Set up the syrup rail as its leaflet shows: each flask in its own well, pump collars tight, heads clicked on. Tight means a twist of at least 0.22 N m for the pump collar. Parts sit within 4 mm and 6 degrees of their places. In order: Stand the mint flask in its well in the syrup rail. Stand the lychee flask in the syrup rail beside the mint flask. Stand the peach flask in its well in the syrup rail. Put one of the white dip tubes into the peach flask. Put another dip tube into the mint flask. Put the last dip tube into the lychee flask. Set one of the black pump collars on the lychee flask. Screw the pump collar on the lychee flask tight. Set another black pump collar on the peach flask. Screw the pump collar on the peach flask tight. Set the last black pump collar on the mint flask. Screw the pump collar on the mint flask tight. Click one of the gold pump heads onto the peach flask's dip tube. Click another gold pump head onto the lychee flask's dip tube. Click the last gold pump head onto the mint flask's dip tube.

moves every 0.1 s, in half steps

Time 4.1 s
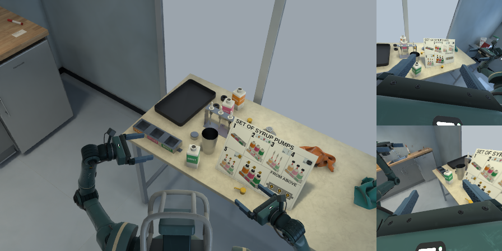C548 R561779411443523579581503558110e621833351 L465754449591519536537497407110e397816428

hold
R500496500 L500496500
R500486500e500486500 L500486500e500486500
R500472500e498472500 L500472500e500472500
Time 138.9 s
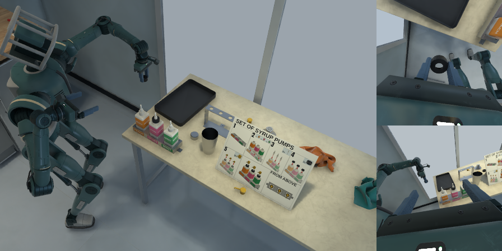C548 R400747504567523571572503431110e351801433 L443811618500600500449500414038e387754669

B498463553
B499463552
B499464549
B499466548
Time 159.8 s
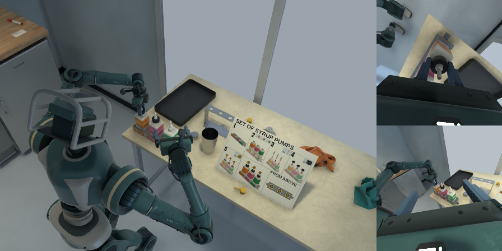C548 R487747464480523595598503520110e518801384 L443820560499600500533500594039e370753548

L500502500498606501500
L500502500500612500500
L500502500500612500500
L500502500498614501500
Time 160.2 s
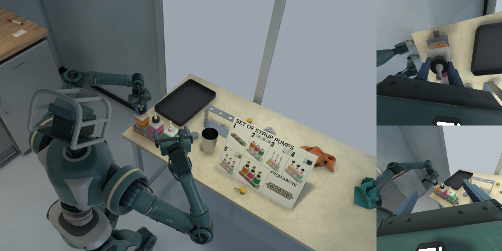C548 R487747464480523595598503520110e518801384 L444820561500600501592500540039e370756549

L500502500498612501500
L498502501500612500500e494502501
L498502501500614500500
L500502500500614500500
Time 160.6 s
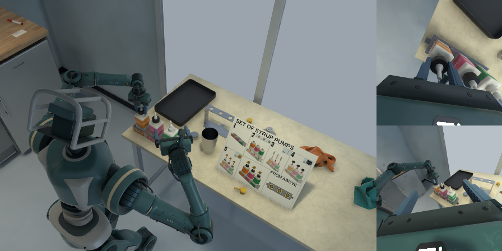C548 R487747464480523595598503520110e518801384 L443820561501600501591500459039e369757549

L500502500498612501500
L500502500498612501500
L500502500500614500500
L500502500500614500500
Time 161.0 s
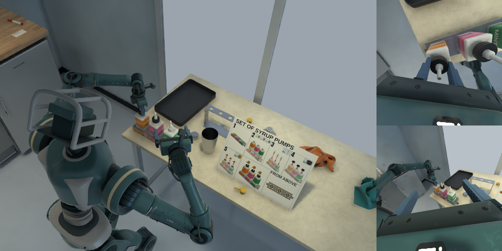C548 R487747464480523595598503520110e518801384 L443821561501600501531500405039e369759549

L500502500500612500500e500502500
L500502500500612500500
L500502500500614500500
L500502500498614501500
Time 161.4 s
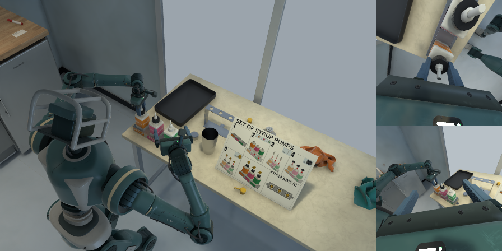C548 R487747464480523595598503520110e518801384 L443821561501600500450501413039e368760549

L500502500498612501500
L500502500500612500500
L499502498500614500500e504498500
L500502500500614500500
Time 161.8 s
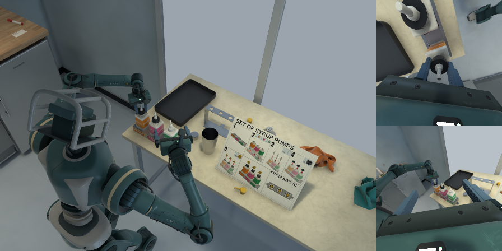C548 R487747464480523595598503520110e518801384 L443821560501600499402501478039e369761549

L500502500498614501500
L500502500498614501500
L499502498500612500500
L499502498500612500500
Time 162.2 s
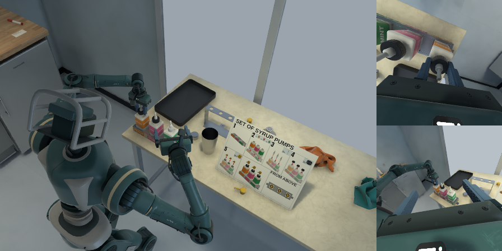C548 R487747464480523595598503520110e518801384 L443821560500600500418500557039e369762550

L500502500498614501500
L500502500498610501500
L500502500498576501500e502496499
L500502500500532500500
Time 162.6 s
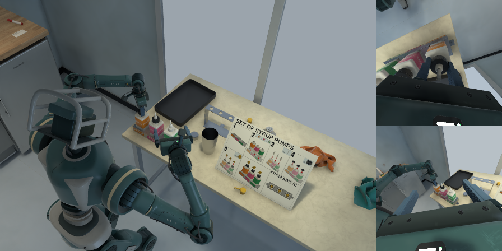C548 R487747464480523595598503520110e518801384 L443821561500600500469500595039e369762550

hold
hold
L500502500498500501510
hold
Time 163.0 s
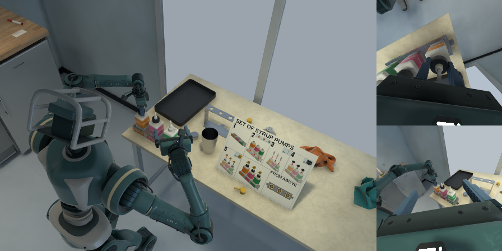C548 R487747464480523595598503520110e518801384 L443821560499600499471501596044e369762549

L500502500500498500500
hold
L500498500500482500500
L500498500501442502500
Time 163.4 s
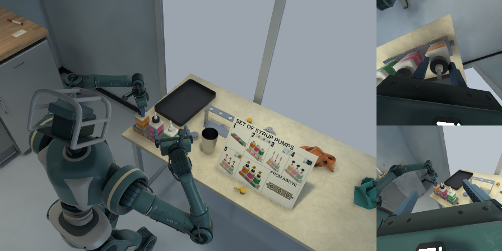C548 R487747464480523595598503520110e518801384 L443821560499600499460500592049e369762549

L500498500501406502500
L500500500502392499500
L500500500502388499500
L500500500500388500500
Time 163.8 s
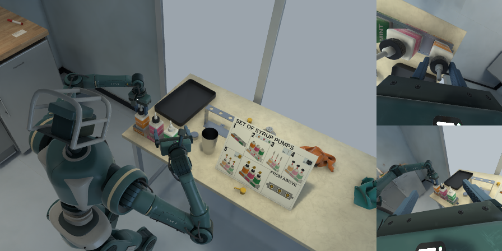C548 R487747464480523595598503520110e518801384 L443821560500600500407500536049e369762550

L500500500501388502500e502494499
L500500500501390502500
L500500500502390499500
L500500500502390499500
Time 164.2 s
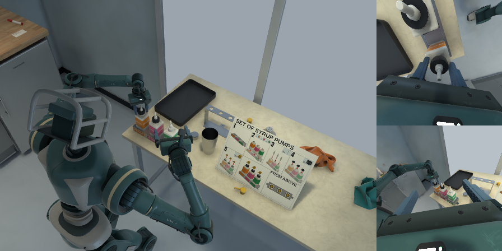C548 R487747464480523595598503520110e518801384 L443821560500600500406500466049e369761549

L500500500500388500500e502488499
L500500500501388502500
L500500500503388501500
L500500500502390499500
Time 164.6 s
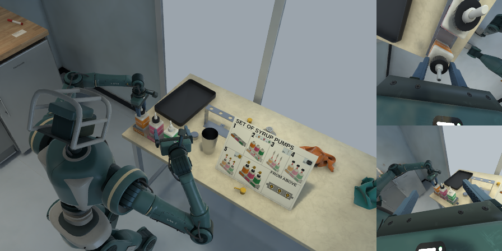C548 R487747464480523595598503520110e518801384 L443821560500600500470500405049e369759549

L500500500500390500500
L500500500500390500500
L500500500501390502500
L500500500503388501500
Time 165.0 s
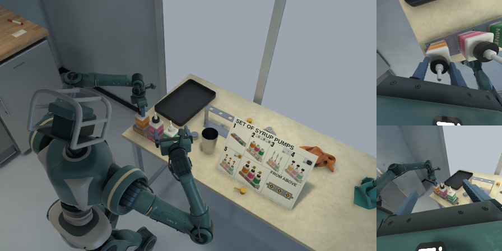C548 R487747464480523595598503520110e518801384 L443821561500600500540500408049e369759549

L500500500503388501500
L500500500502390499500e504486498
L500500500500390500500
L500500500500388500500
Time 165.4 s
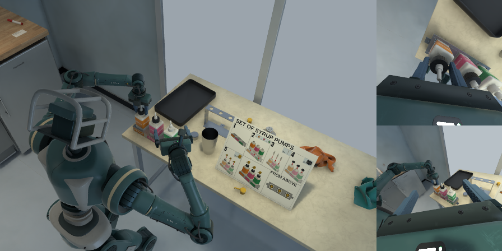C548 R487747464480523595598503520110e518801384 L443821560500600500594500467049e370757549

L500500500501388502500
L500498500503390501500
L500498500503390501500
L498500501500390500500
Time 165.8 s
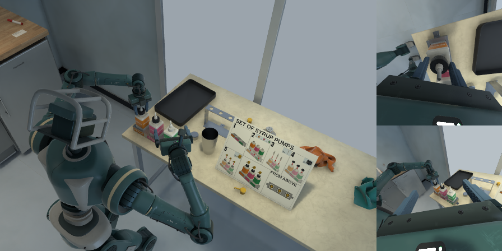C548 R487747464480523595598503520110e518801384 L443821560499600500584501555049e370756549

L500502500500388500500
L500502500500388500500
L500500500502402499500e504488498
L500498500502434499500
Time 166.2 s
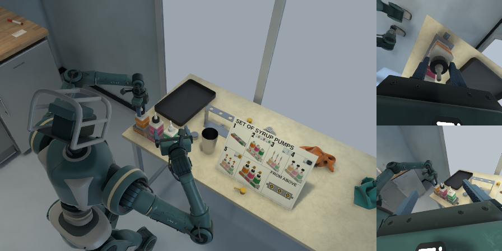C548 R487747464480523595598503520110e518801384 L443821561500600500524500597049e370754548

L500498500500464500500
hold
L500502500500496500500
L500502500500500500484
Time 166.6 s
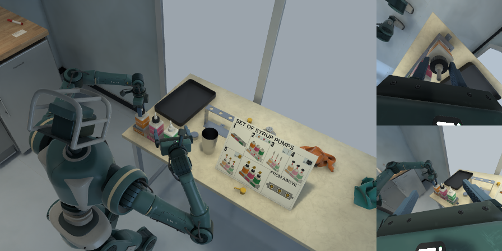C548 R487747464480523595598503520110e518801384 L443821560500600500514500599049e370754548

hold
L500500500
hold
L500500500500502500500
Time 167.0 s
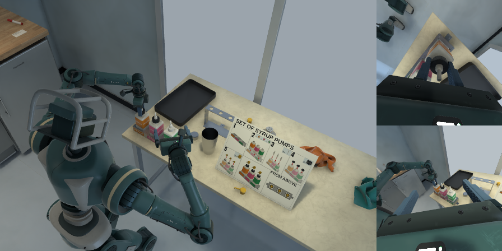C548 R487747464480523595598503520110e518801384 L443821561500600500514500599039e370754548

L500500500500538500493
L500500500500582500504
L500500500500606500500
L500500500500612500500
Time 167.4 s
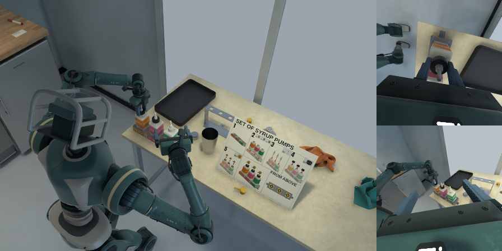C548 R487747464480523595598503520110e518801384 L443821561499600500559500580039e370755549

L500500500500612500500
L500500500497612499500
L500500500498612501500e496502500
L500500500498612501500
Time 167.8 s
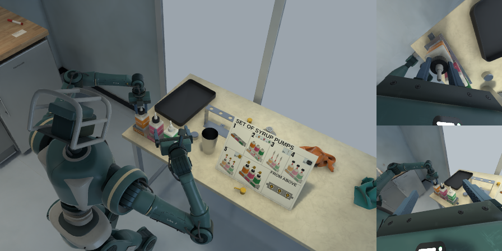C548 R487747464480523595598503520110e518801384 L443821561500600501600500500039e370757549

L499500498500614500500
L499500498498614501500
L499500498498614501500
L500500500498612501500
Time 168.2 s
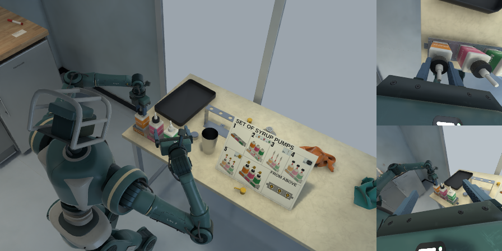C548 R487747464480523595598503520110e518801384 L443821561500600501575500433039e369758549

L500500500500612500500e500500500
L500500500500612500500
L500500500498614501500
L500500500498614501500
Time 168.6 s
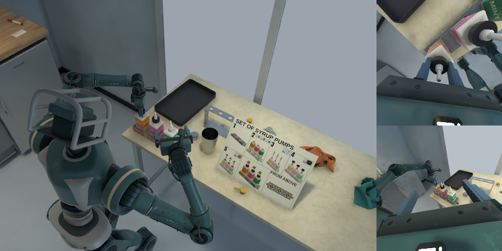C548 R487747464480523595598503520110e518801384 L444821561500600500501500400039e369759549

L499500498500614500500
L499500498500612500500
L500500500498612501500
L500500500498614501500e504500500
